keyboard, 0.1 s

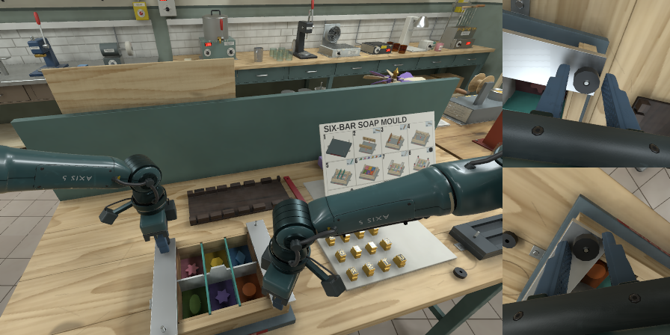R 64 499 252, 0 100 0, -48 0 -88, 35. L -215 499 381, 0 100 0, -29 0 96, 36. Base. Head 0 36. Camera 594, 0 59 81, 100 0 0

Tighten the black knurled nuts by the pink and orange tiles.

R> e9 x33 L> e9 x35
